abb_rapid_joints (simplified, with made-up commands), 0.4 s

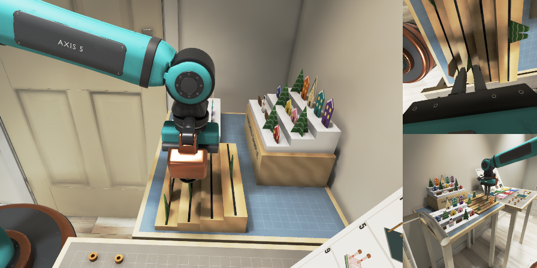R joints -16 5 101 0 74 89, 677 181 91, 0 0 -100, 96 30 0, 16. Camera 837 -243 475, -26 81 -53, 95 32 2
MoveAbsJ [-16.5,5.4,100.8,-0.1,73.8,89.3], v10, fine, tool0;
g_MoveTo 16.0;

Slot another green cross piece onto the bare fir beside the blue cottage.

MoveAbsJ [-16.5,5.7,101.3,-0.1,73.0,89.3], v30, fine, tool0;
